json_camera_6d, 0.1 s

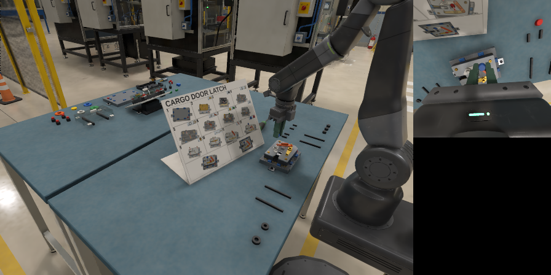R 289 -16 931, -2 85 52, 76 -33 57, 16. Base. Camera 553, 2 -86 -52
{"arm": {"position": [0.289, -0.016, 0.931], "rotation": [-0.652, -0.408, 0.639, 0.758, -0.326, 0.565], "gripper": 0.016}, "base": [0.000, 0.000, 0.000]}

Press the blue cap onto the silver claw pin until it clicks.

{"arm": {"position": [0.273, -0.004, 0.907], "rotation": [-0.845, -0.290, 0.449, 0.534, -0.424, 0.731], "gripper": 0.000}, "base": [0.000, 0.000, 0.000]}
